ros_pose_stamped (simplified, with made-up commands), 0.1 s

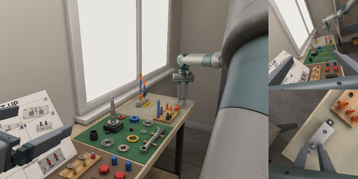R 663 -596 45, -1 0 -100, 73 68 -1, 29. L 453 396 329, 46 -86 -22, -89 -42 -19, 128. Base. Camera 37 539 525, 65 -69 -31, -73 -68 -1
right_pose: {position: {x: 0.6632, y: -0.5963, z: 0.0454}, orientation: {x: -0.398, y: -0.917, z: 0.002, w: 0.003}}
right_gripper: {position: 0.0286}
left_pose: {position: {x: 0.4530, y: 0.3964, z: 0.3286}, orientation: {x: 0.626, y: -0.466, z: 0.565, w: 0.266}}
left_gripper: {position: 0.1280}
base: {forward: 0.0000, left: 0.0000, turn_left: 0.000}

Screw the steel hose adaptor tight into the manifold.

right_pose: {position: {x: 0.6633, y: -0.5958, z: 0.0453}, orientation: {x: -0.402, y: -0.916, z: 0.003, w: 0.003}}
right_gripper: {position: 0.0000}
left_pose: {position: {x: 0.4528, y: 0.3963, z: 0.3288}, orientation: {x: 0.625, y: -0.467, z: 0.566, w: 0.266}}
base: {forward: -0.0001, left: 0.0001, turn_left: 0.000}
